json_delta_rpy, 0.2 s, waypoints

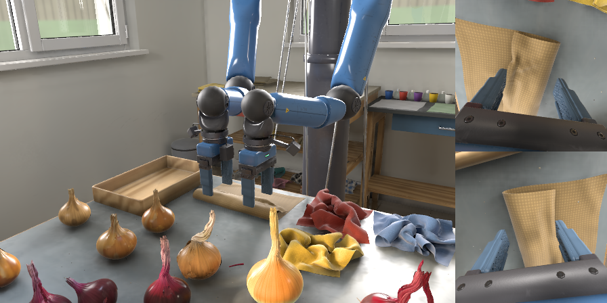R 516 -23 45, -1 1 -100, -100 -2 1, 74. L 513 102 46, 0 -1 -100, 100 2 0, 74. Base. Camera 1262 589 452, -75 -58 -31, -60 80 -3

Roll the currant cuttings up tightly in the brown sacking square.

{"right": {"position": {"x": -0.9, "y": -0.1, "z": -13.3}, "rotation": {"roll": 0.0, "pitch": -0.3, "yaw": 0.0}}, "left": {"position": {"x": -0.9, "y": -0.1, "z": -13.3}, "rotation": {"roll": 0.0, "pitch": -0.3, "yaw": 0.0}}, "base": {"forward": -0.1, "left": 0.0, "turn_left": 0.0}}
